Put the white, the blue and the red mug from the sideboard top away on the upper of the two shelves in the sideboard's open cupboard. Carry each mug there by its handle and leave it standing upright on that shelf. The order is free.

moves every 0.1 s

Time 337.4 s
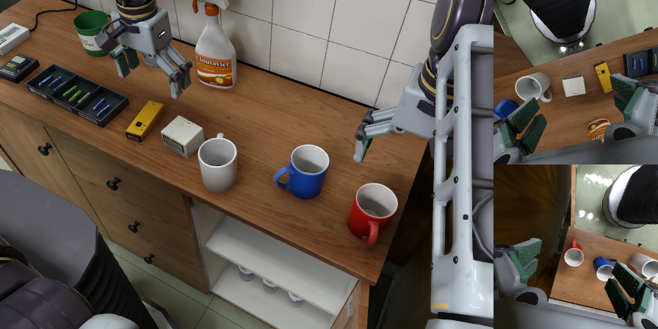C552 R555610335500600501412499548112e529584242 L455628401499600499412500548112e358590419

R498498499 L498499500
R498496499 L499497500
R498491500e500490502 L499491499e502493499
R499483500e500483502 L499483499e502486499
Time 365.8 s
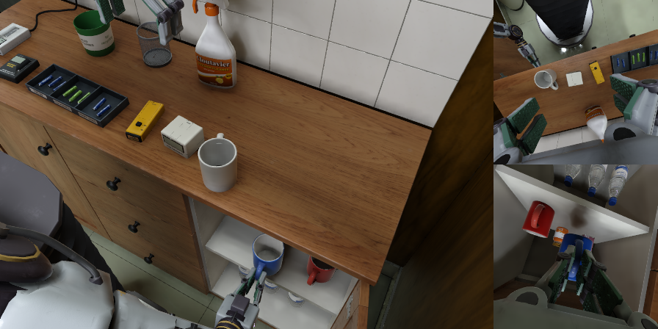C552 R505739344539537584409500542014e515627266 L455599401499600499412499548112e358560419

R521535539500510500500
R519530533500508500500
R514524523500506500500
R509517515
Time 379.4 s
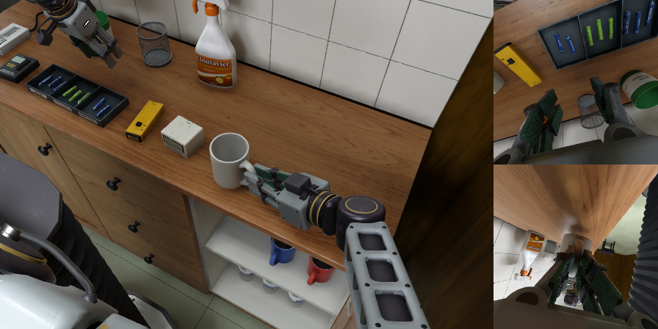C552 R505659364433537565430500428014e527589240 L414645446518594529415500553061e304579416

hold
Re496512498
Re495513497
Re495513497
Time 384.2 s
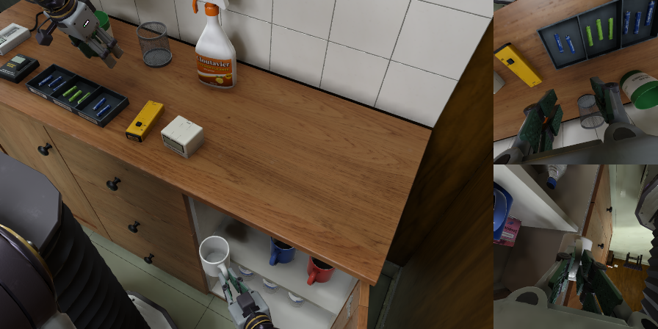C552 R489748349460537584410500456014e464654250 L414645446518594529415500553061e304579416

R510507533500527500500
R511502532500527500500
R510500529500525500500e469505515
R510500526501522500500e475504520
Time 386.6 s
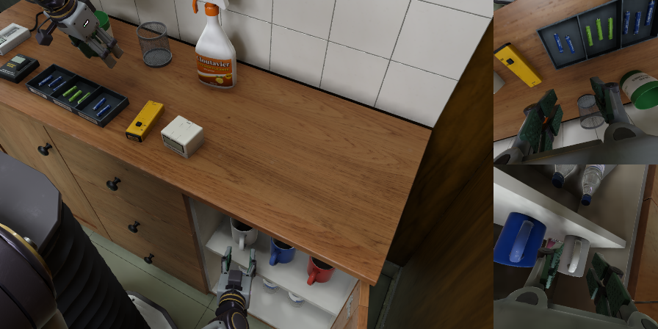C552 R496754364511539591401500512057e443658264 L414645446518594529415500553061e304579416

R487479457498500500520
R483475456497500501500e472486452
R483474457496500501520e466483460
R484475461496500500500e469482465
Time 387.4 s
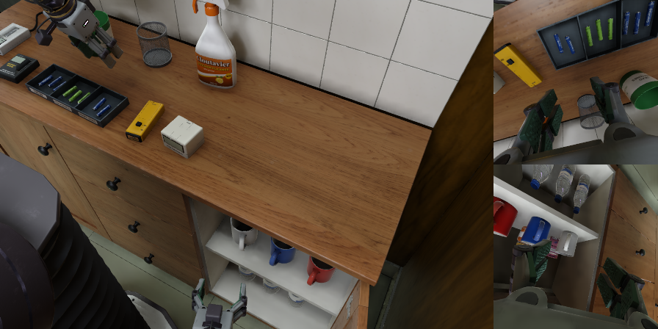C552 R485739337511547587401501512089e425646234 L413645446518594529415500553061e305579416

R498496494
hold
hold
hold
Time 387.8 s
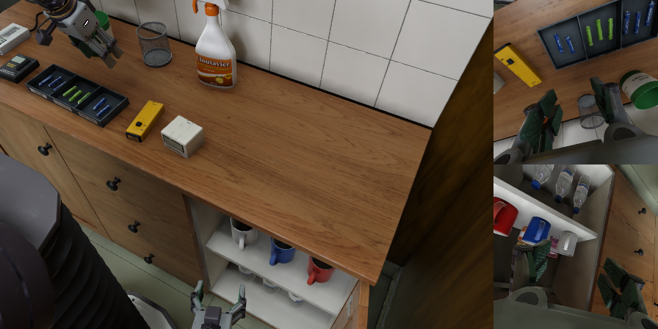C552 R485738336511547588401501512089e424645232 L414645446518594529415500553061e305579416

R500499499
hold
hold
R500499499
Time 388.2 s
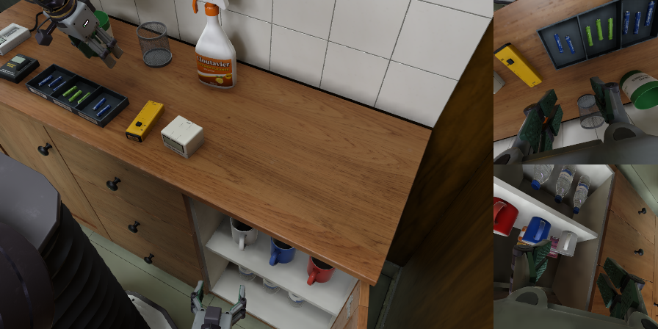C552 R485738336511547588401501512089e424645232 L414645446518594529415500553061e305579416

hold
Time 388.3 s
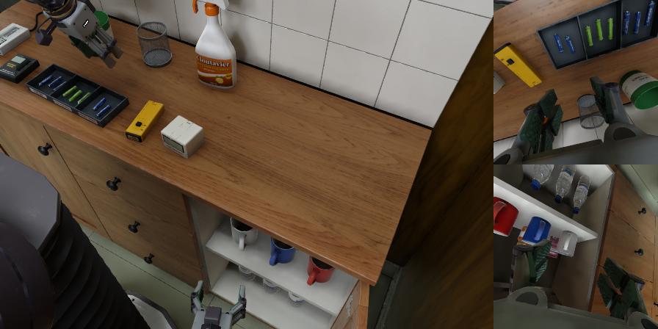C552 R485738336511547588401501512089e424645232 L414645446518594529415500553061e305579416

hold
hold
R500499499
done
